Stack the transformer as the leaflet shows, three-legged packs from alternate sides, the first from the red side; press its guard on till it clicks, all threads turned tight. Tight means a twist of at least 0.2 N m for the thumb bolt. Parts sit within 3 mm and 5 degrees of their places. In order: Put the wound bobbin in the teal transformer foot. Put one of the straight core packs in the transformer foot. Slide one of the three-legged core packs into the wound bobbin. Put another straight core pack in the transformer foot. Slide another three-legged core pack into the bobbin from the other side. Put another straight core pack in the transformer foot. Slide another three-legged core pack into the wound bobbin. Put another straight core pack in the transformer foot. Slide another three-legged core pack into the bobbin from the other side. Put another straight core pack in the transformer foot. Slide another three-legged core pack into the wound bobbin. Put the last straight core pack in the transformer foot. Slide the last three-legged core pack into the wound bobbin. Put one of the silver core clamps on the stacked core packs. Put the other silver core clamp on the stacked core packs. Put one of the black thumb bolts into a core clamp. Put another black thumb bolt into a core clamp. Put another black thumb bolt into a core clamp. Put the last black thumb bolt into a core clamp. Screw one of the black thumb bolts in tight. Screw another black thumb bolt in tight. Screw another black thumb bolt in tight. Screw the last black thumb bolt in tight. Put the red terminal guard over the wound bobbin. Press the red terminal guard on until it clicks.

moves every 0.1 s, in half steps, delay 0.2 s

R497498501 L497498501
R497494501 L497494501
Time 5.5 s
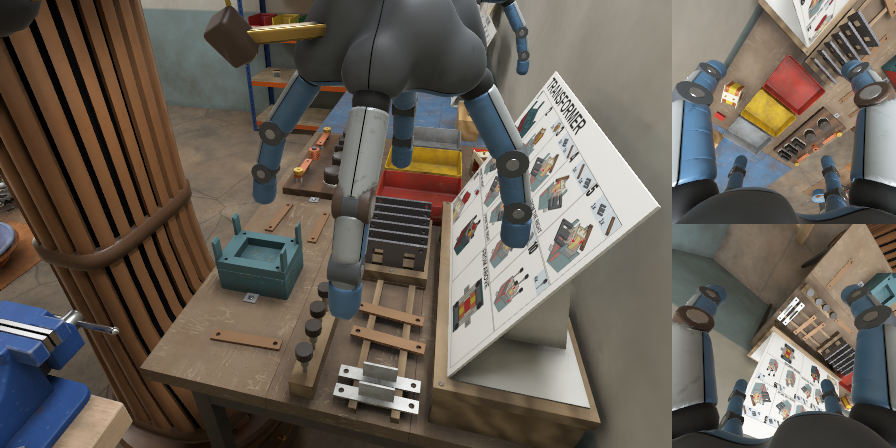C535 R511547321500600500530500595196t500390679i609500679m500609679r391500679e418489274 L565550458500600500470500405195t500610679i610500679m500390679r390500679e527487555

R497480501e508484501 L497482501e504486495
R497464503e508466501 L497466501e504468495
R497452503e508456501 L497452501e504456495
R497446503e508456503 L497446503e502454494
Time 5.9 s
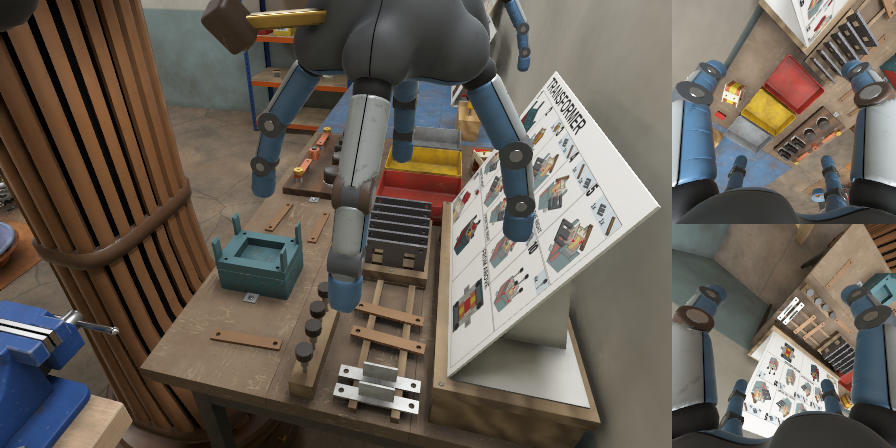C535 R511544321500600500530500595196t500390679i609500679m500609679r391500679e418488274 L565547457500600500470500405195t500610679i610500679m500390679r390500679e527486555

R499450502e508460503 L499448502e502460494
R499462502e508468501 L499462502e504470495
R499464502e508466501 L497464501e504468495
R497464501e506466500 L497464501e504466495
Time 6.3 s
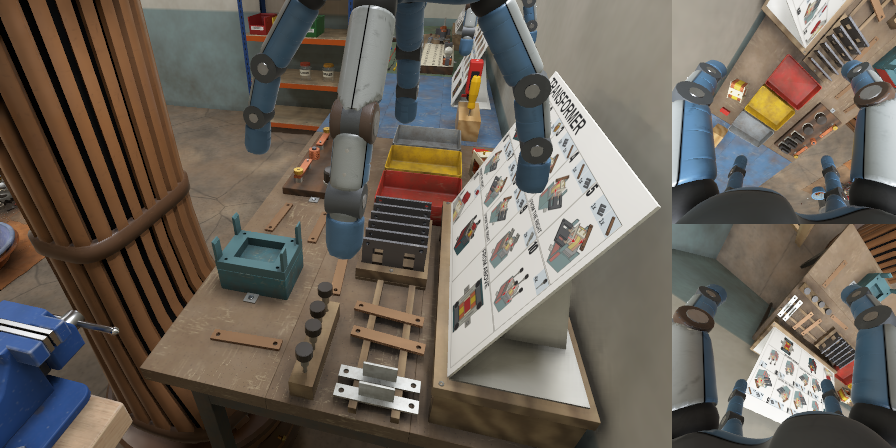C535 R511534322500600500530500595196t500390679i609500679m500609679r391500679e418478274 L565536457500600500470500405195t500610679i610500679m500390679r390500679e527475555

R497464501e506466500 L497466501e504466495
R497472501e506468500 L497474503e503470497
L497486503
L497496501
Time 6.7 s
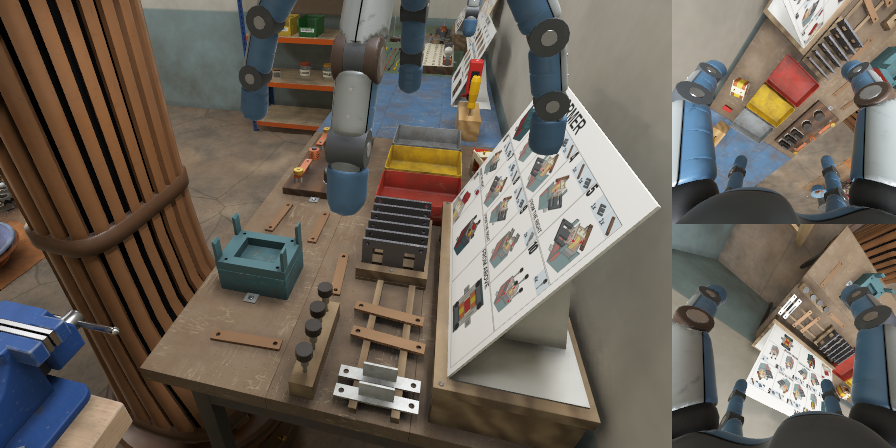C535 R511526322500600500530500595196t500390679i609500679m500609679r391500679e419470274 L565529457500600500470500405195t500610679i610500679m500390679r390500679e527468555

hold
hold
hold
B499500500
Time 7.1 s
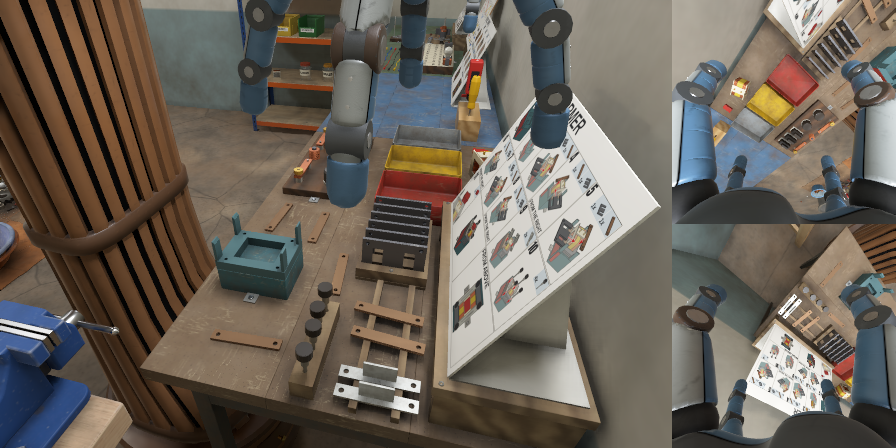C535 R511526321500600500530500595196t500390679i609500679m500609679r391500679e419468274 L565528457500600500470500405195t500610679i610500679m500390679r390500679e527465555

B491498499
B478494497
B464491496
B453488495
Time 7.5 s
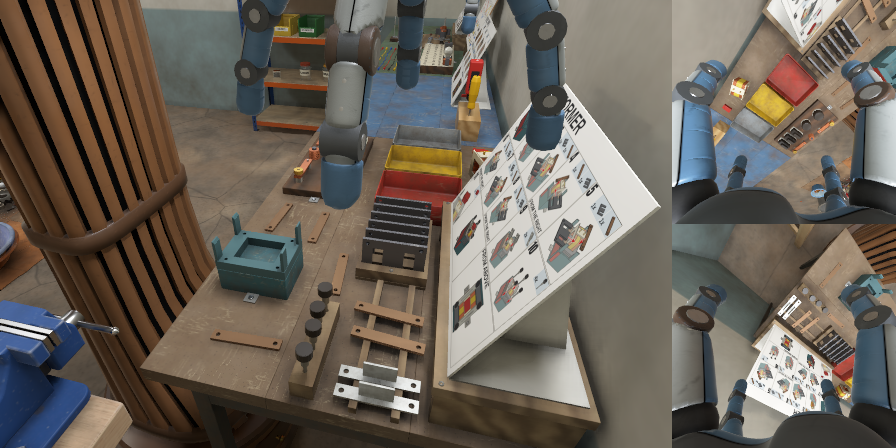C535 R509526322499600500530500595196t500390679i609500679m500609679r391500679e417467274 L564528457499600500470500405195t500610679i610500679m500390679r390500679e526465555

B448487494
R492496499 B451488494
B459490495
B472493497
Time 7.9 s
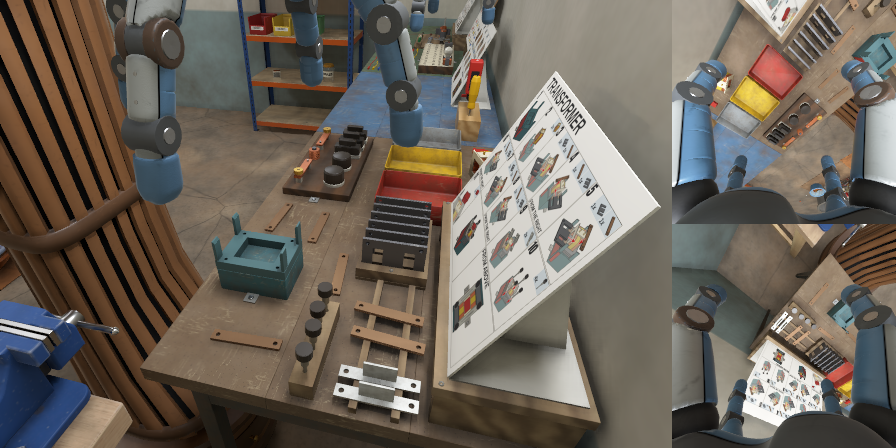C535 R483525321500600500532500595196t500390679i609500679m500609679r391500679e394467275 L540527456500600500468500405195t500610679i610500679m500390679r390500679e507465555

B487497499
hold
hold
hold
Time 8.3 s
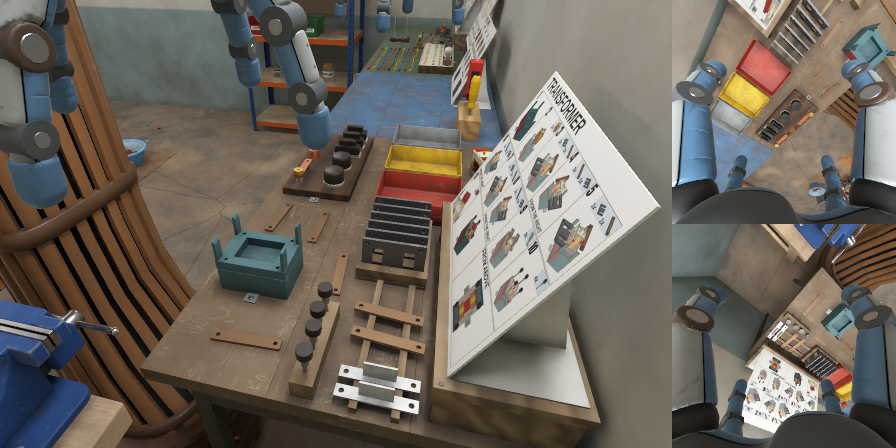C535 R473526321500600500532500595196t500390679i609500679m500609679r391500679e380468276 L531528455500600500468500405195t500610679i610500679m500390679r390500679e496466553

hold
hold
hold
hold
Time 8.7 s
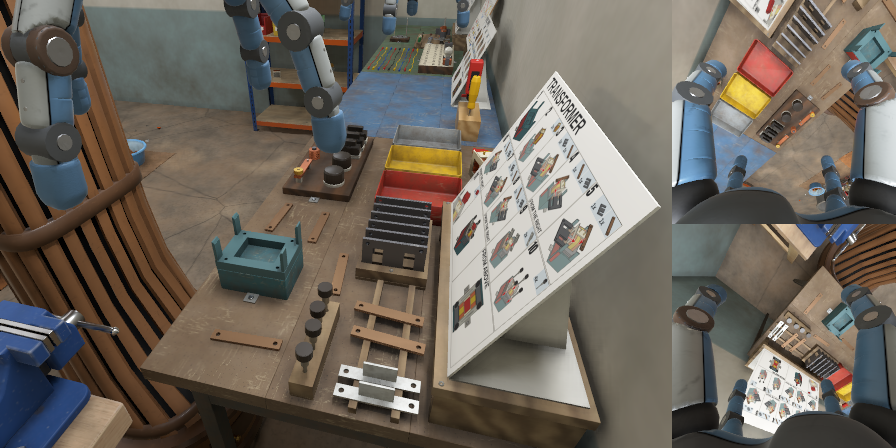C535 R474526321500600500532500595196t500390679i609500679m500609679r391500679e380467276 L531528456500600500468500405195t500610679i610500679m500390679r390500679e496465554

hold
hold
R494514511506504500500t500502500i499500500m500499500r501500500 L513516511500504500500t500498500i498500500m500502500r502500500
R485532520513510500500t500507500i493500500m500493500r507500500 L525532519499510497500t500493500i493500500m500507500r507500500
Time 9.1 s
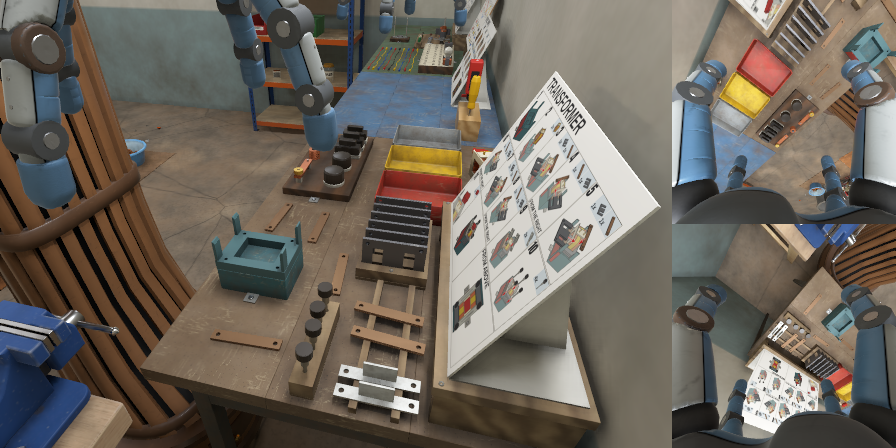C535 R473526321500600500532500595196t500390679i609500679m500609679r391500679e380468276 L531528455500600500468500405195t500610679i610500679m500390679r390500679e496465553

R480552527518516502500t500512500i488500500m500488500r512500500 L543550528498516495500t500488500i488500500m500512500r512500500
R478566533523520502500t500511500i489500500m500489500r511500500e484562492 L557564532498520495500t500489500i489500500m500511500r511500500
R479574535527522503500t500508500i489500500m500489500r511500500 L564572535499520496500t500492500i489500500m500511500r511500500e501546509
R479574535527522503500t500505500i489500500m500489500r511500500 L565574538499520496500t500495500i489500500m500511500r511500500e502544505
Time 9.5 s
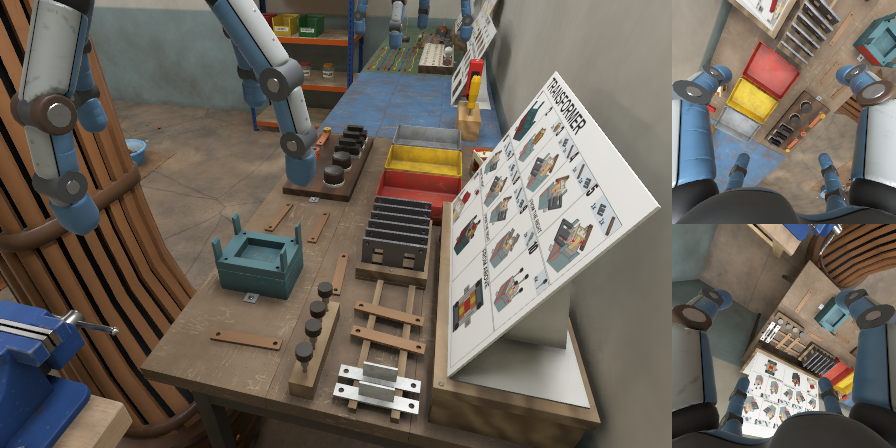C535 R470537327499599513543488590177t500402679i598500679m500598679r402500679e376478274 L541539461502600499457500410176t500598679i598500679m500402679r402500679e495474556

R479572535527522501500t500504500i489500500m500489500r511500500 L565572538498520493500t500495500i489500500m500511500r511500500e499546508
R477574536527522501500t500506500i489500500m500489500r511500500 L563572537496520492500t500494500i489500500m500511500r511500500e501548503
R474574538527522503500t500507500i489500500m500489500r511500500 L563572537498522493500t500493500i489500500m500511500r511500500e502546501
R475572536527522503500t500508500i489500500m500489500r511500500 L563572537498522493500t500492500i489500500m500511500r511500500
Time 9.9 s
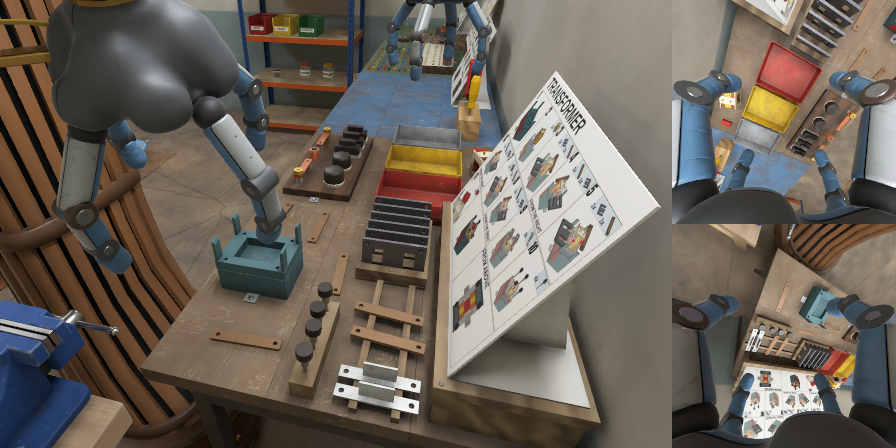C535 R466552334501595531556474579160t500408679i587500679m500587679r413500679e370491273 L554553467504600498445500416159t500592679i587500679m500413679r413500679e495481558

R477574534527522501500t500509500i489500500m500489500r511500500 L566572536498520493500t500491500i489500500m500511500r512500500
R477574536527522501500t500509500i489500500m500489500r511500500 L566572536498520493500t500491500i488500500m500512500r512500500e503542491
R477574536527520503500t500509500i488500500m500488500r512500500 L564572535498520493500t500491500i488500500m500512500r512500500e505540487
R477574536527522503500t500509500i488500500m500488500r512500500 L563572537498520493500t500491500i488500500m500512500r512500500e506542483
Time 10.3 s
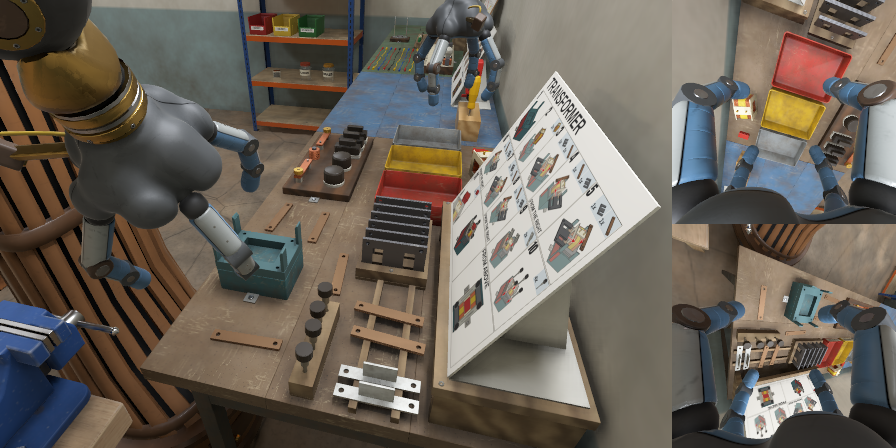C535 R462568343506587549569461561136t500418679i574500679m500574679r426500679e359511275 L568570475506600495432501427135t500581679i574500679m500427679r427500679e495491558

R477572536525522502500t500509500i488500500m500488500r512500500 L563574537498522493500t500491500i488500500m500512500r512500500e508544477
R477566534523520502500t500510500i488500500m500488500r512500500 L566572536498522493500t500490500i488500500m500512500r512500500e511546470
R483550526516514501500t500512500i487500500m500487500r513500500 L566572536498520493500t500488500i495500500m500506500r505500500e512544464
R488532515511508500500t500512500i487500500m500487500r513500500 L566572536499520491500t500488500i495500500m500505500r504500500e511546462
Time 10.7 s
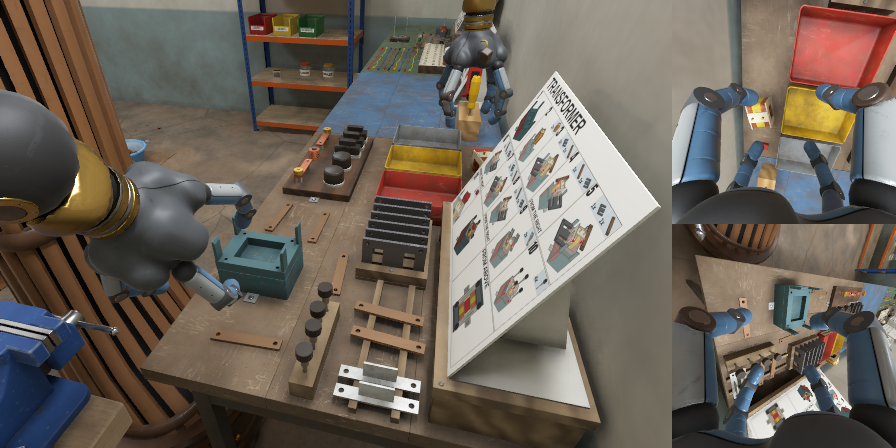C535 R457584351513576564578452540110t500430679i560500679m500560679r440500679e347530282 L583586483509599492421502439110t500570679i559500679m500441679r441500679e496500555

R494514506504504499500t500512500i487500500m500487500r513500500 L564568535499520491500t500488500e513542456
Rt500513500i487500500m500487500r513500500 L558566533498518493500t500494498i488500497m500512497r512500497e516540448
Rt500513499i492500499m500492499r511500499 L546548525500514494500t500498500i499500500m500501500r501500500
Rt500513499i493500499m500493499r506500499 L528530516500510494500t500499500m500498500
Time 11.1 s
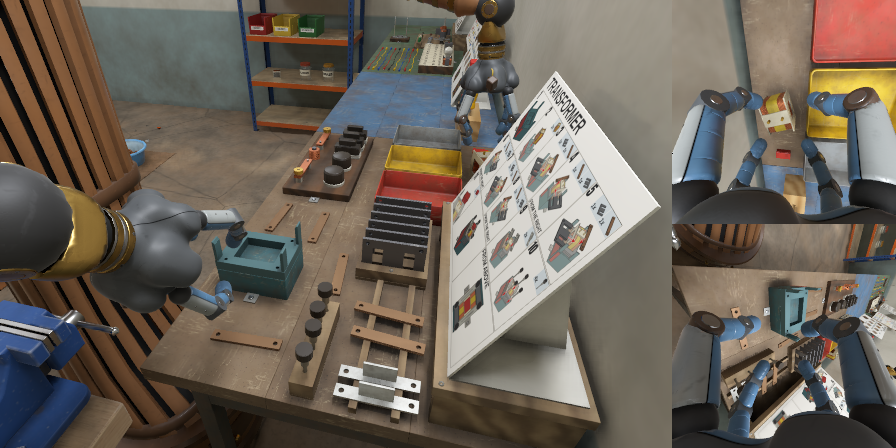C535 R455590354517571569580450532080t500445679i544500679m500544679r456500679e340539288 L598602491510599489412504452088t500555679i553500679m500447679r447500679e499510547

Rt500513500r504500500 L512512508
Rt500502500i496500499m500496499r504500499
Rt500508496i483500493m500483493r517500493 Lt500499500
Rt500504500i499500500m500499500r501500500
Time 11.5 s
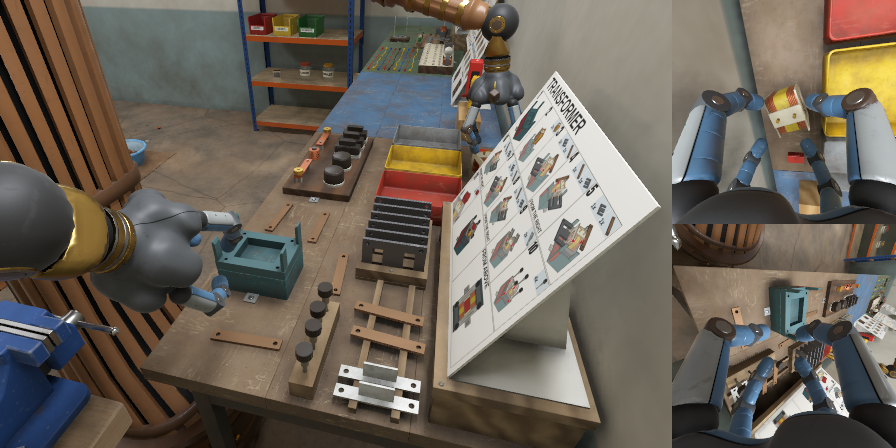C535 R455590354517571568581450532055t500461679i536500678m500536678r464500679e340539288 L604608494512599488410506458086t500553679i552500679m500448679r448500679e500514541

Rt500509498i492500497m500492497r509500497
Rt500496502i508500504m500508504r492500504
Rt500499500i503500501m500503501r497500501
Rt500498502i506500503m500506503r492500503
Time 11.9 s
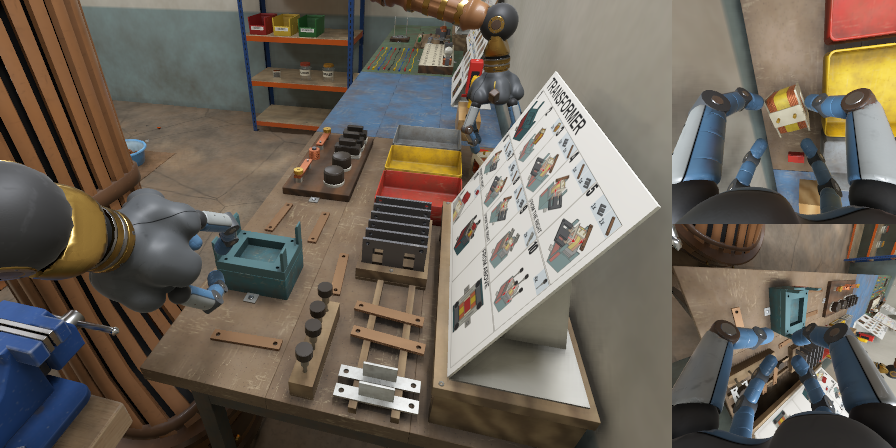C535 R455590354517571568581450532041t500468677i528500676m500528676r473500676e340539288 L604608494513599488410507457086t500553679i552500679m500447679r447500679e500514541

Ri503500501m500503501r496500501
hold
R496498501 L496496501
R495498502
hold
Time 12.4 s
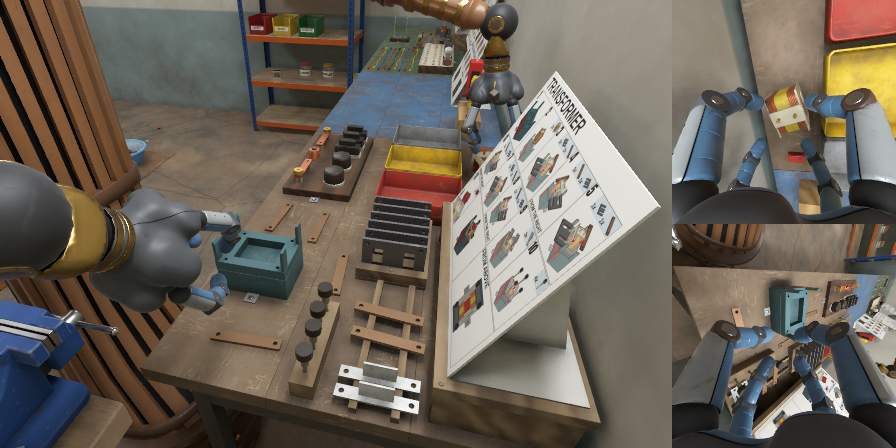C535 R455590354517571568581450532050t500465679i534500679m500534679r466500679e340539288 L604608494513599488410507457086t500553679i552500679m500447679r447500679e500514541

hold
hold
L496504499508500501500
L497512497516500501500
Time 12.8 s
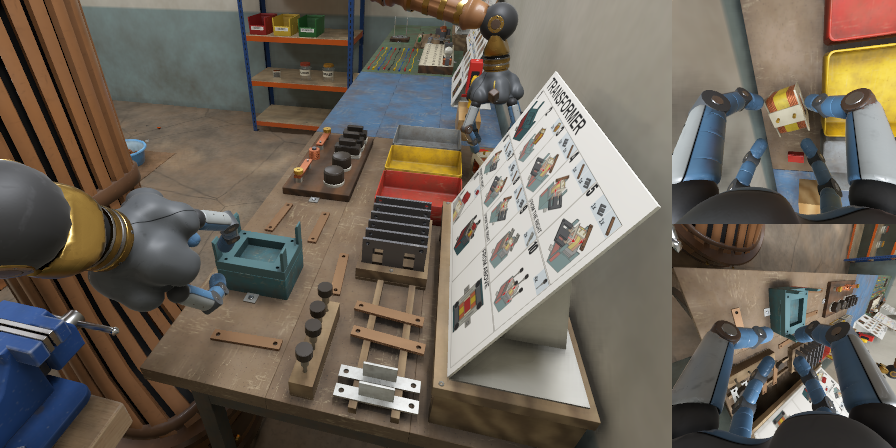C535 R455590354517571568581450532050t500465679i534500679m500534679r465500679e340539288 L603608494513599488410507457086t500553679i552500679m500447679r447500679e500514541

L498520495523498500500
L498526495528498499500
L498528495525498500500
L497528497516500501500
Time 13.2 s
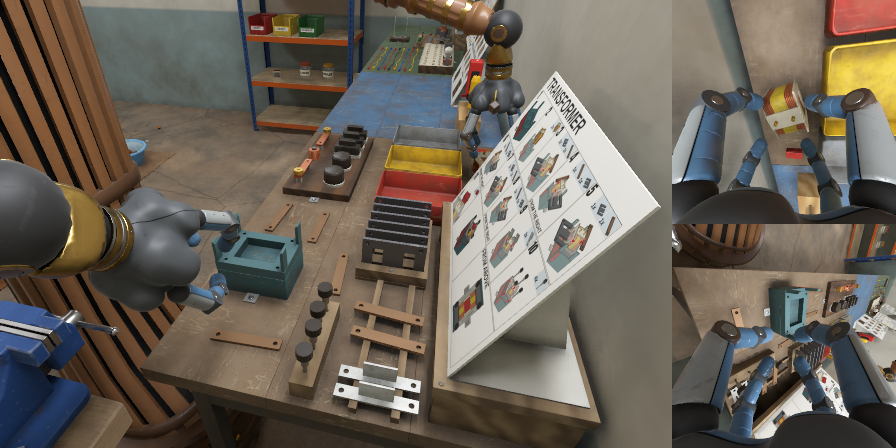C535 R455590354517571568581450532050t500465679i534500679m500534679r465500679e340539288 L603612493512599502410512458086t500553679i552500679m500447679r447500679e502514536

L496526501508500501500
L497524503
L497514503
R497498501 L497504501
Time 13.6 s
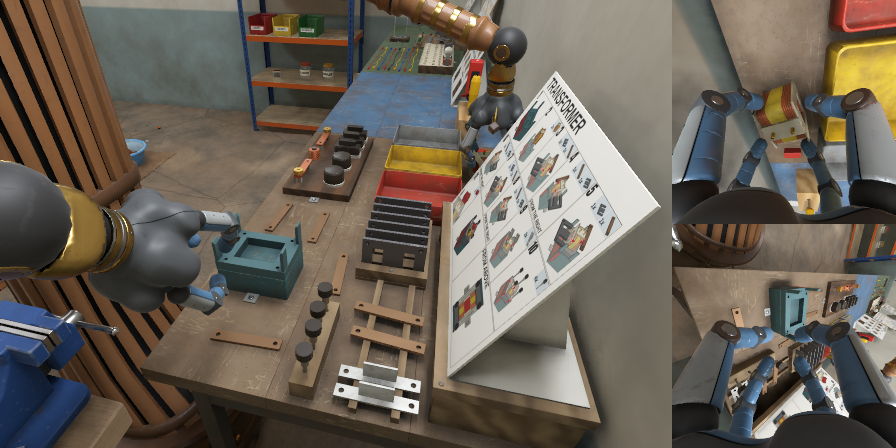C535 R455590354517571568581450532050t500465679i534500679m500534679r465500679e340539288 L603618493511599513410515459086t500553679i552500679m500447679r447500679e505516527

hold
Lt500497500m500502500r503500500
Lt500492500m500508500r509500500
Lt500488500m500512500r513500500
Lt500488500m500512500r500500499
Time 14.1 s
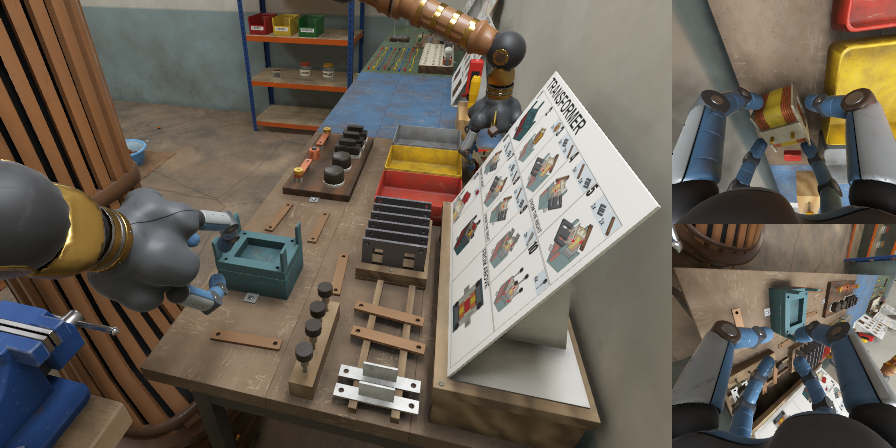C535 R455590354517571568581450532050t500465679i534500679m500534679r465500679e340539288 L603620493511599513410515459083t500551679i553500679m500448679r448500679e505517526

Lt500488500m500512500
Lt500499500i495500499m500503499r508500498
Lt500491495i480500494m500517493r525500493
Lt500481489i466500487m500531484r539500485
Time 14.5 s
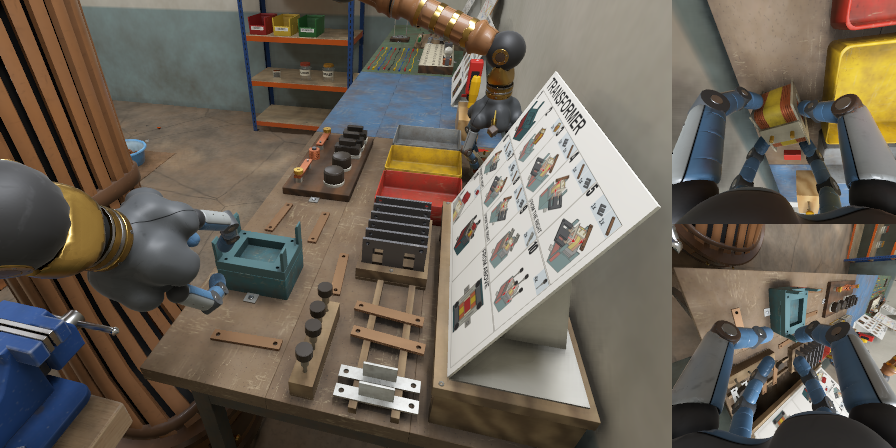C535 R455590354517571568581450532050t500465679i534500679m500534679r465500679e340539288 L603620493511599513410515459061t500539680i553500679m500458680r449500679e505517526

L496498499t500475487i460499483m499537480r543500480
hold
hold
Li461500483
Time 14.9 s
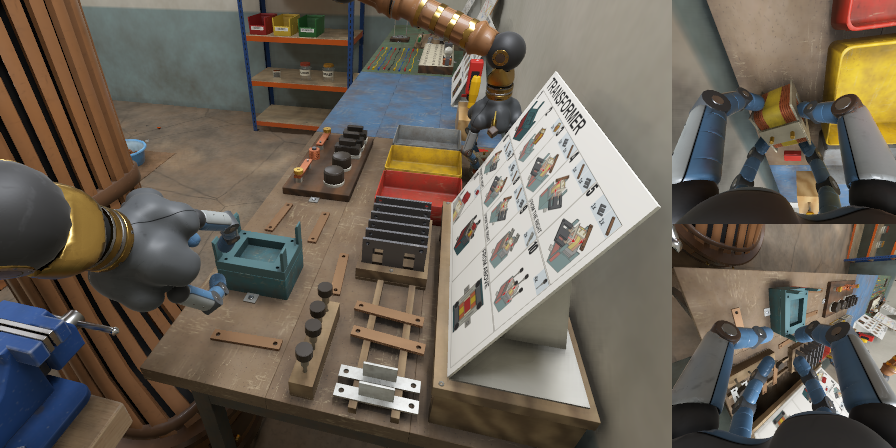C535 R455590354517571568581450532050t500465679i534500679m500534679r465500679e340539288 L603620493511599513410515459057t500537678i551500678m500460678r453500679e505517526

Lm500535481
hold
hold
hold
L497494501
hold
Li461501483r542499480
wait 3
L496490501
L496474501e504482499
L492454497498502499500
L476430485498510499500
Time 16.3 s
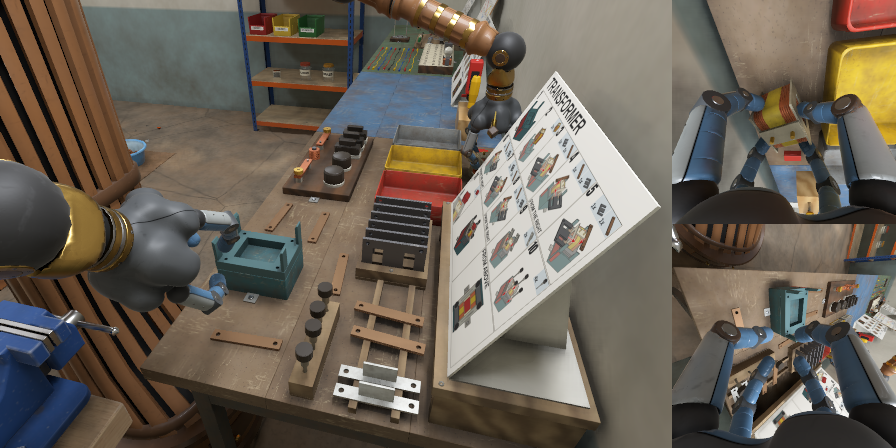C535 R455590354517571568581450532050t500465679i534500679m500534679r465500679e340539288 L603620493511599513410515459057t500538678i550500678m500461678r453501679e505516527

L455414472499518502500
L442408465499524502500i461502483r542498480e498454544
L437412461499528504500e495452539
L436416459499530504500e495452532
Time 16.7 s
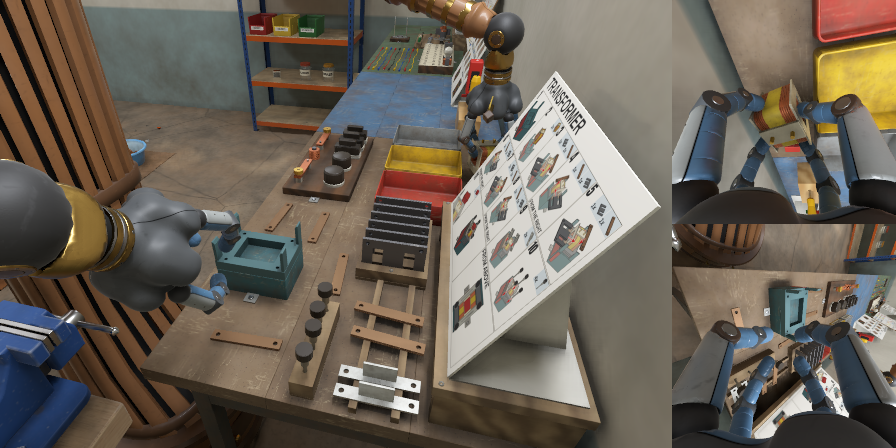C535 R455590354517571568581450532050t500465679i534500679m500534679r465500679e339539288 L597606489512599511407515468057t500537678i550500678m500461678r453501679e503506539

L437416457499528504500e495456526
L437416457498528506500e499458516
L435416456498530506500e497460514
L434420454499530504500e499460508
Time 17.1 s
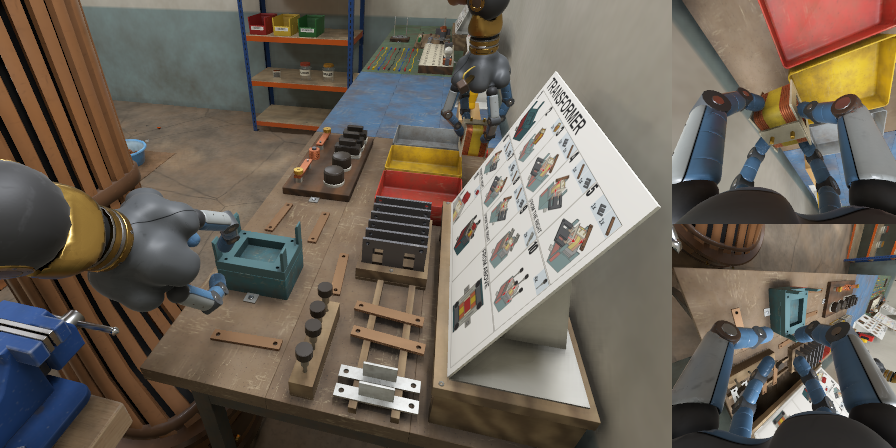C535 R455590354517571568581450532050t500465679i534500679m500534679r465500679e340539288 L585591481513599508402514487057t500538678i550501678m500461678r453500679e501498546

L430424452499530504500e497462508
L425432448499530504500e501466504
L421438447499530504500e501466498
L417450446499532504500e502476494
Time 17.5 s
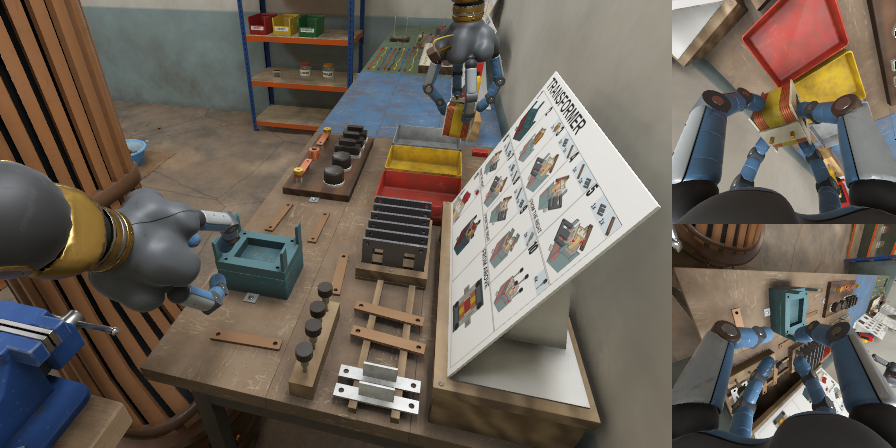C535 R455590354517571568580450532050t500465679i534500679m500534679r465500679e340538288 L569573469513599504402512512057t500538678i550501678m500461678r453500679e499486551

Re507498498 L416452443499532504500e506480489
L413462440499530504500e507484486
L413470440499530502500e510486478
L410482441499530502500e512498477
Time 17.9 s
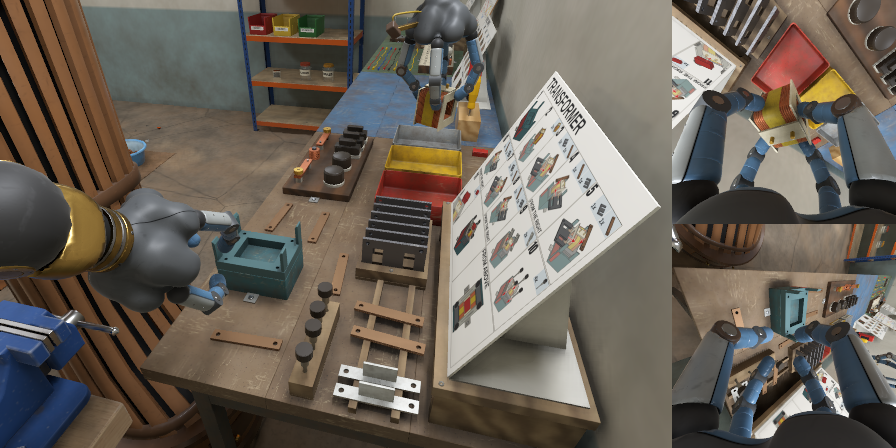C535 R455590354517571568581450532050t500465679i534500679m500534679r465500679e340539288 L553564458512599501406511533057t500538678i550501678m500461678r453500679e499483551

L409486439497530503500e512500472
L409490439497530501500e515502469
L410498441499530502500e517508464
L411498439497530501500e518500453
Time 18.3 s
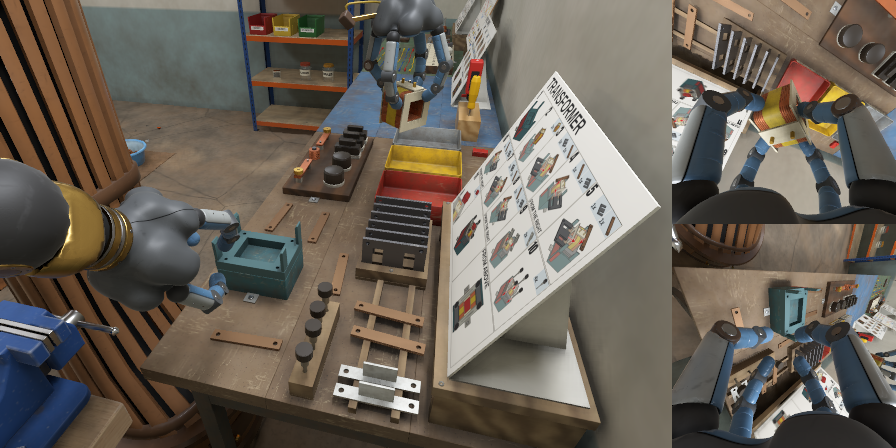C535 R455590354517571568580450532050t500465679i534500679m500534679r465500679e340539288 L534561444512599498416511553057t500537678i550501678m500461678r453500679e501480547

L410508441497528501500e518510453
L412510442498528499500e520514450
L412516444498530499500e519518445
L413522444498530499500e518520441
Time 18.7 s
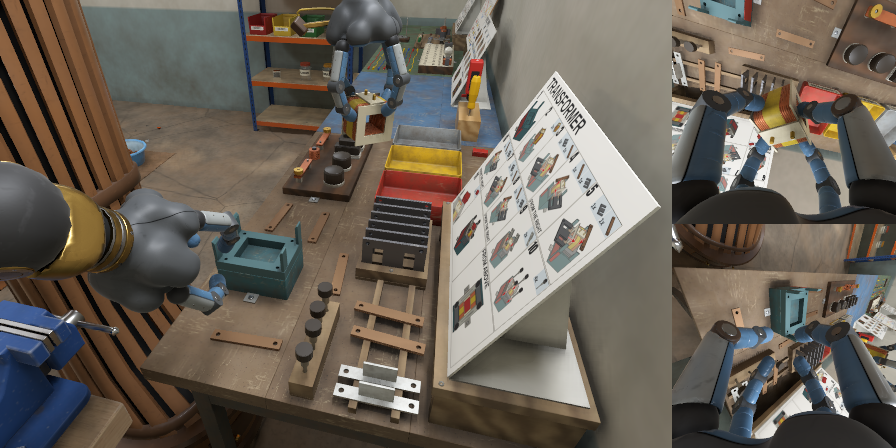C535 R455590354517571568581450532050t500465679i534500679m500534679r465500679e340539288 L515562431511599495430511571057t500538678i550501678m500461678r453500679e505482538

L415528445498530499500e518524436
L417532446498530499500m499535481r541497480e517522432
L416538450498530499500e512528428
Re506500500 L420540451498528499500e510534427
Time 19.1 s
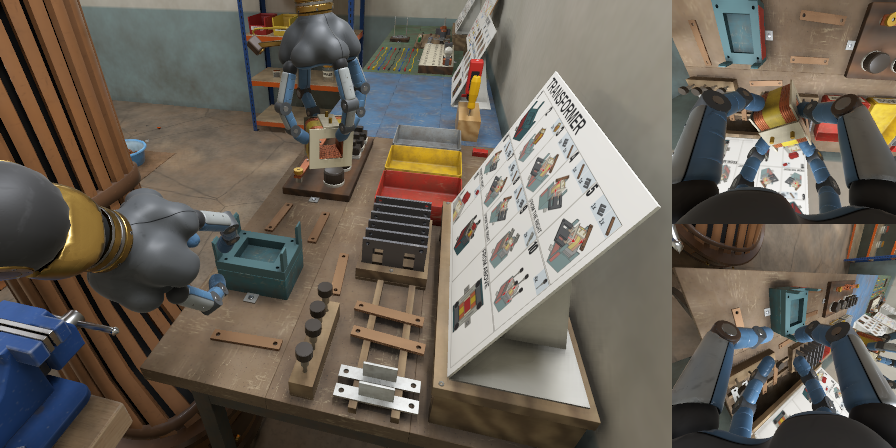C535 R455590354517571568581450532050t500465679i534500679m500534679r465500679e340539288 L494570416511599491451513586057t500538678i550501678m500461678r453500679e510487520

L422542452496528499500e506532428
L422544452496528499500e502536422
L423546452496528499500e499536423
L440552464498522499500e496540439
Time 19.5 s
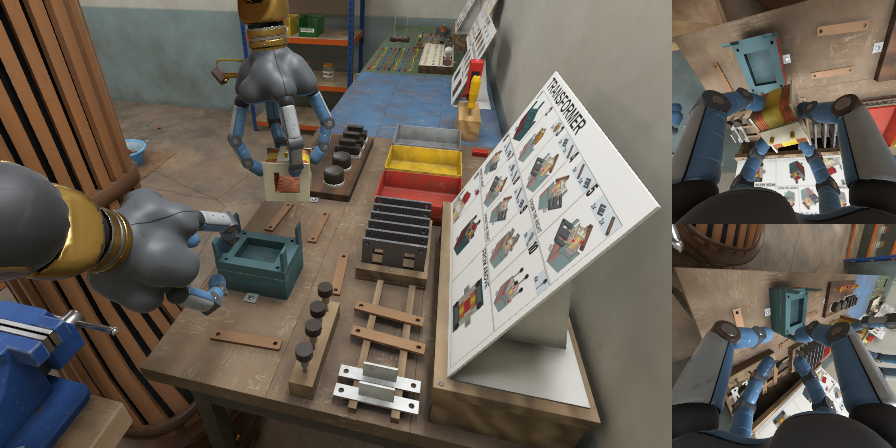C535 R455590354517571568581450532050t500465679i534500679m500534679r465500679e340539288 L476581403510599488471514595057t500537678i550501678m500461678r454500679e512495503

L459556477498514499500e493544459
L480548491498506499500e495532479
L493534502e496520492
L500514506
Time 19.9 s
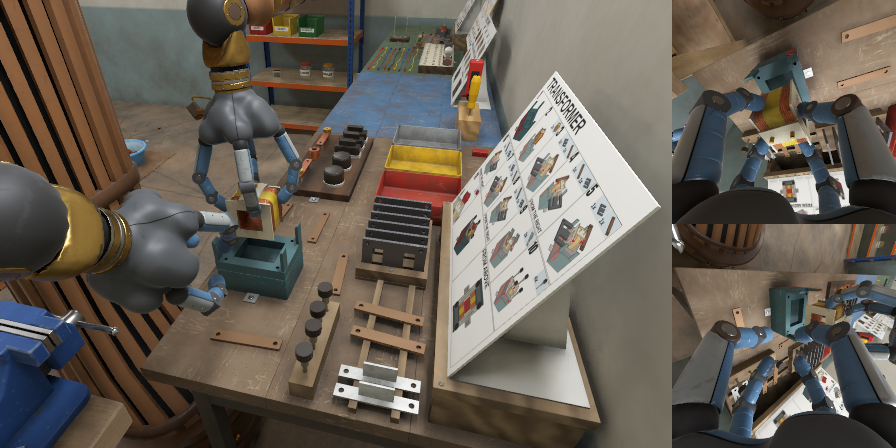C535 R455590354517571569581450532050t500465679i534500679m500534679r465500679e340539288 L465593396509599486485515598057t500537678i550501678m500461678r454500679e511502493

L499498504
hold
Li461502483r541499481
L499494504
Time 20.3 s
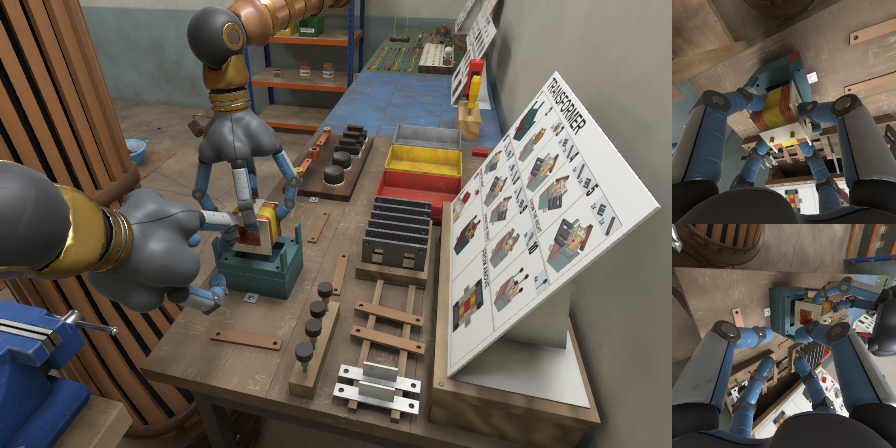C535 R455590354517571568581450532050t500465679i534500679m500534679r465500679e340539288 L465598396509599486485516598057t500537678i550501678m500461678r454500679e510505492

hold
hold
hold
hold
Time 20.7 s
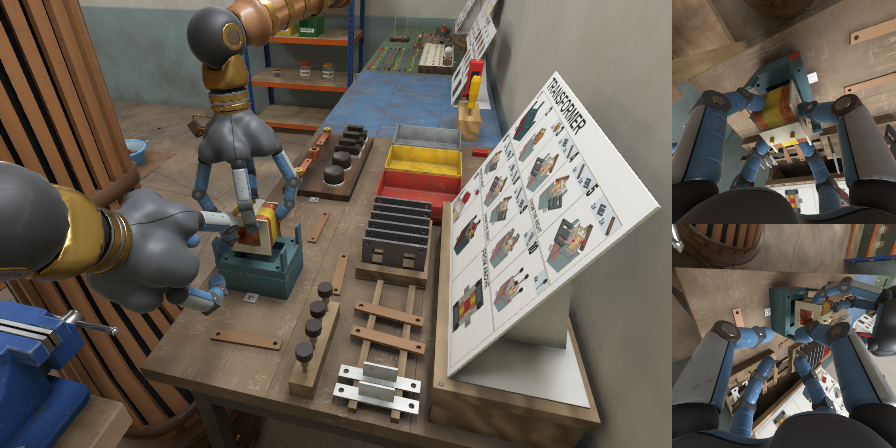C535 R455590354517571568581450532050t500465679i534500679m500534679r465500679e340539288 L465599395509599486485516598057t500538678i550501678m500461678r454500679e510505493

hold
L499494504
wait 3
L499496508491502497500
L502500511483504494500
L502500513482506492500
L500500511484504492500
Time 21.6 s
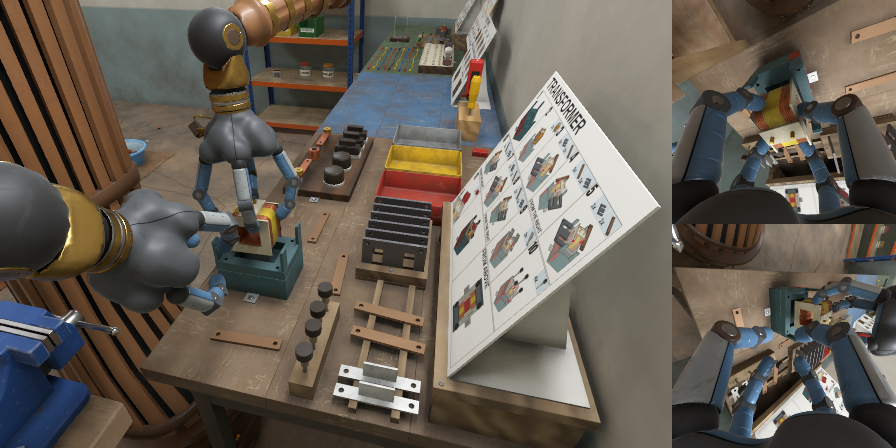C535 R455590354517571569581450532050t500465679i534500679m500534679r465500679e340539288 L465599396510598481487520597057t500538678i550501678m500461678r454500679e510507497

L497502508491502497500
L497502503
L497502501498500499500
L497500503
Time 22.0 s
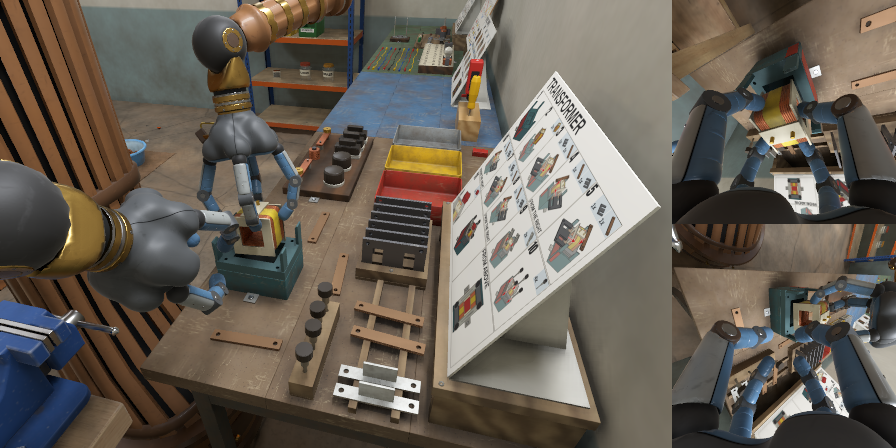C535 R455590354517571568580450532050t500465679i534500679m500534679r465500679e340539288 L466601397514595472490529595057t500538678i550501678m500461678r454500679e510510502

L496496505
L494494506
hold
L494494504499500502500
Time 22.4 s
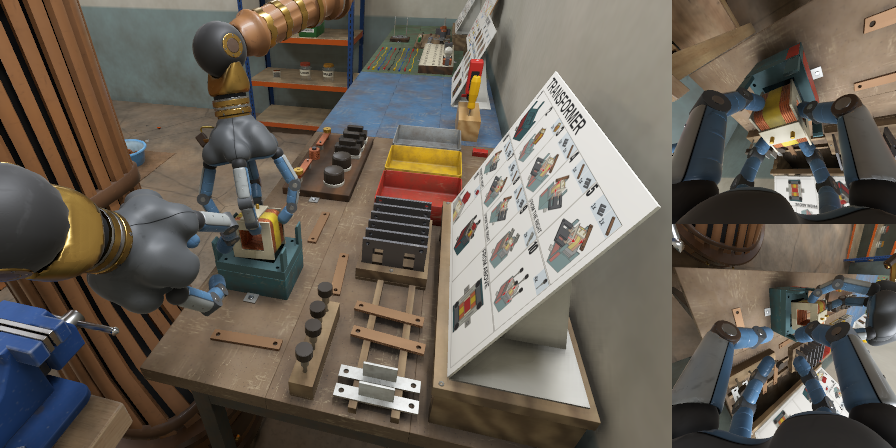C535 R455590354517571569581450532050t500465679i534500679m500534679r465500679e340539288 L465602397514595472490530595057t500538678i550501678m500461678r454500679e510511502

L497494503501500504500
L501494503501502509500
L505496504502502511500e500488506
L505496504503500510500
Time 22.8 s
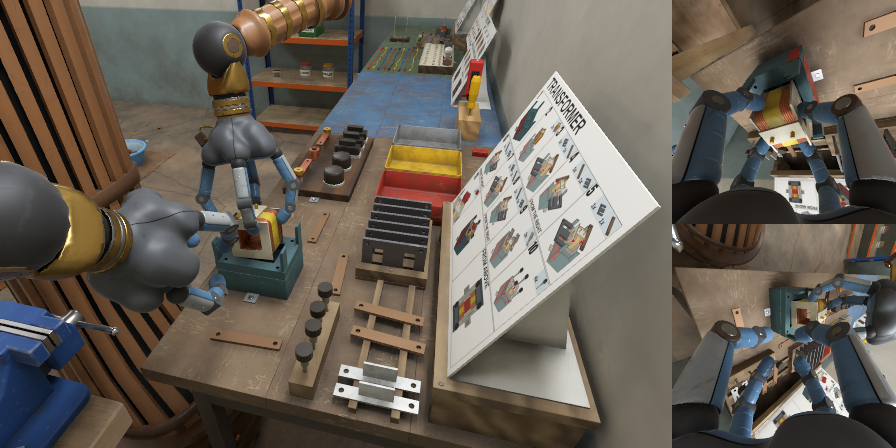C535 R455590354517571568581450532050t500465679i534500679m500534679r465500679e340539288 L465602397512595472490529595057t500538678i550501678m500461678r454500679e509511503

L504494506
L502492507499500502500
L501492509
L501494509
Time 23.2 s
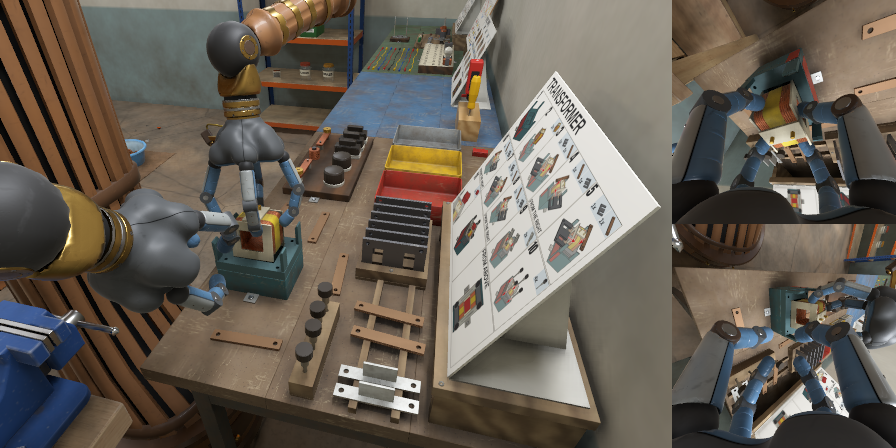C535 R455590354517571568581450532050t500465679i534500679m500534679r465500679e340539288 L466603397506596474488527596057t500538678i550501678m500461678r454500679e510509505

L501496504504500499500
L498496499511500498500m498535481r541500481
L498496495514500496500
L498496495514500496500
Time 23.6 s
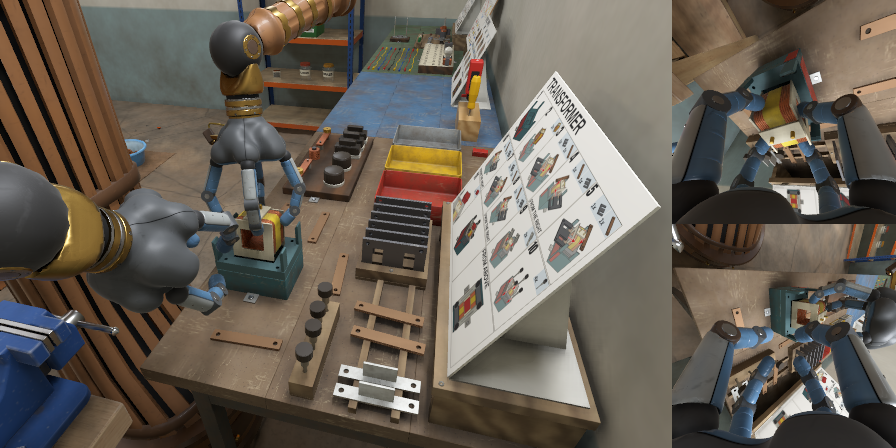C535 R455590354517571568581450532050t500465679i534500679m500534679r465500679e340539288 L466603397506597475489525596057t500538678i551501678m500461678r454500679e510509502

L497496497510500497500
L496496499507498498500
L497496501
L497496501501500498500
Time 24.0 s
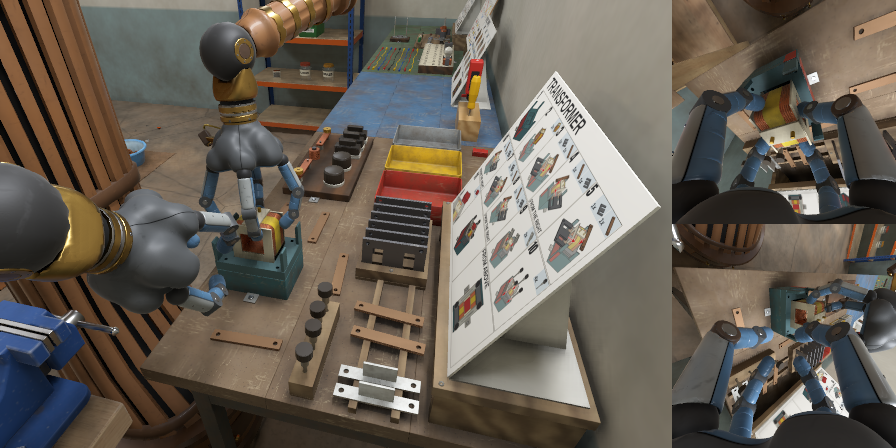C535 R455590354517571569581450532050t500465679i534500679m500534679r465500679e340539288 L466604396508598483490518598057t500538678i550501678m500461678r454500679e510507496

Le501492492
hold
hold
L499498504
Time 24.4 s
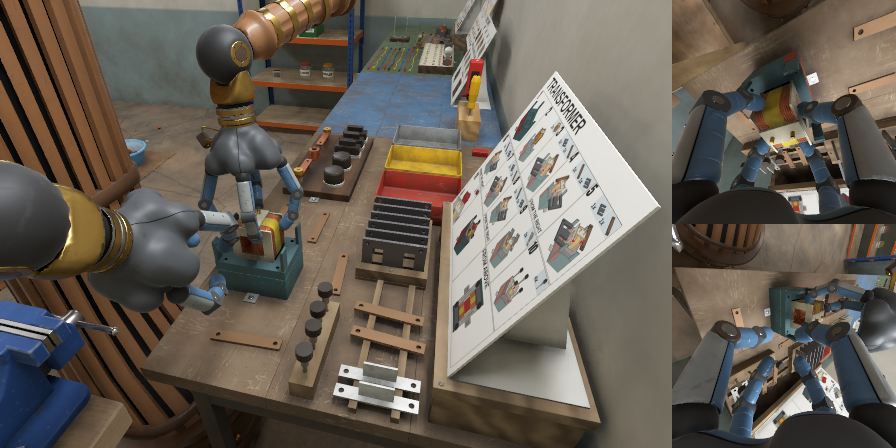C535 R455590354517571568581450532050t500465679i534500679m500534679r465500679e340539288 L466604396508598484490517598057t500538678i550501678m500461678r454500679e510507494

L499504504
L499508504
L499506504
L499502504
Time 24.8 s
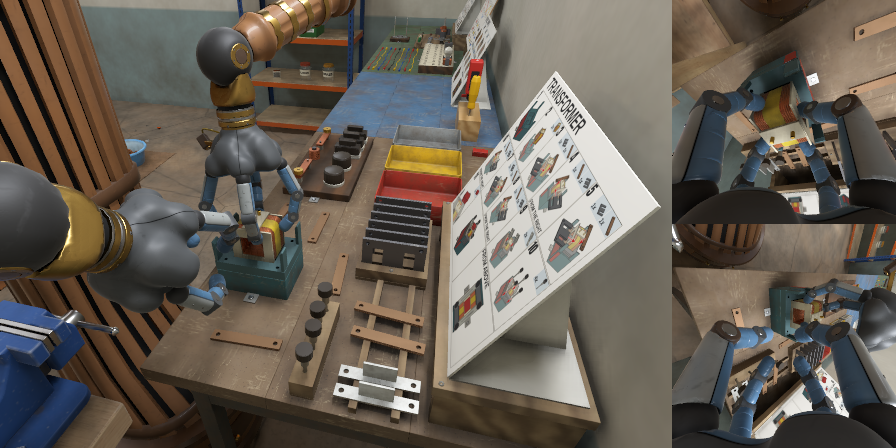C535 R455590354517571568581450532050t500465679i534500679m500534679r465500679e340539288 L466606396508598484490517598057t500538678i550501678m500461678r454500679e510508493

L499502504t500482492i470502489m498527487r532499488
Lt500494497i489501497m499510496r511500497
L499498504t500501500i500500501m500499500r500500501
Lt500502500i501500500m500499500r499500500
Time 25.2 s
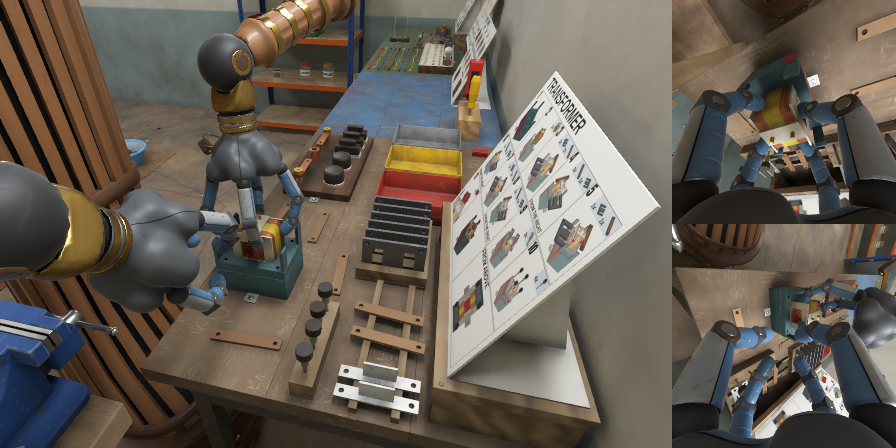C535 R455590354517571568580450532050t500465679i534500679m500534679r465500679e340539288 L466607396508598484490517598057t500538678i551501678m500461678r454500679e510509493

Lt500502500i501500500m500499500r499500500
Lt500502500i502500500m500499500r498501500
Lt500507500i505500500m500493500r495501499
Lt500513501i511499500m500486500r490501499
Li508499500r493500500
